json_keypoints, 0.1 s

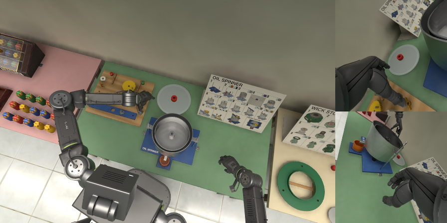R 424 -329 969, 0 0 -100, 49 87 0, 28, tips 13 19 104, 18 60 106, 3 60 105, -11 60 102, -23 62 92. L 530 198 958, 1 0 -100, -95 31 -1, 59, tips 12 10 103, 12 -87 104, 5 -37 62, -8 -34 55, -17 -32 50. Base. Camera 159 -106 2055, 33 15 -93, 50 -86 3
{"right": {"points": [424.0, -329.2, 1088.6, 412.0, -349.9, 968.6, 435.7, -308.0, 968.6], "thumb": [12.6, 19.2, 104.2], "index": [18.0, 60.1, 105.8], "middle": [3.1, 59.9, 104.8], "ring": [-10.9, 59.7, 102.2], "little": [-22.9, 62.0, 91.7]}, "left": {"points": [528.8, 197.4, 1077.5, 492.3, 209.6, 957.2, 567.3, 185.5, 957.8], "thumb": [12.5, 9.5, 103.3], "index": [12.4, -87.3, 104.4], "middle": [5.1, -36.6, 62.4], "ring": [-7.9, -33.7, 55.2], "little": [-17.5, -32.4, 49.7]}, "base": [0.0, 0.0, 0.000]}

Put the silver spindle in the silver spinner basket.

{"right": {"points": [424.0, -329.1, 1088.6, 412.0, -349.8, 968.5, 435.7, -307.9, 968.6], "thumb": [12.7, 19.2, 104.2], "index": [18.0, 60.0, 105.8], "middle": [3.1, 60.1, 104.7], "ring": [-10.9, 59.5, 102.2], "little": [-23.6, 62.7, 91.6]}, "left": {"points": [542.5, 231.9, 1095.0, 514.7, 240.9, 974.8, 571.9, 223.6, 975.1], "thumb": [12.5, -6.5, 104.3], "index": [12.4, -75.3, 105.4], "middle": [5.5, -36.3, 62.7], "ring": [-8.0, -34.0, 55.1], "little": [-17.4, -32.5, 49.1]}, "base": [0.0, -0.2, 0.000]}
